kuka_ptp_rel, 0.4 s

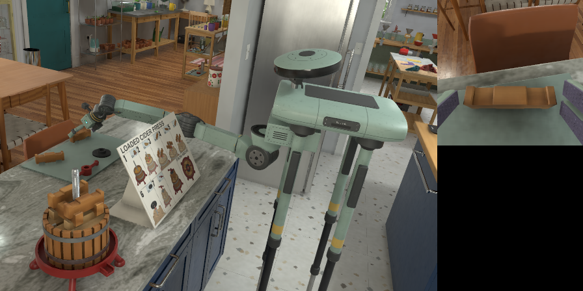R joints 19 92 -77 41 -125 67 40, 1079 -40 45, 64 -19 -74, -28 -96 0, 120. Torso joints 618. Base. Camera 176 1446 808, 15 -90 -41, -97 -22 13

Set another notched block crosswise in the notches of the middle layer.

PTP_REL {A1 0.50, A2 -0.88, A3 -0.43, A4 1.01, A5 -0.49, A6 -0.52, A7 0.83}
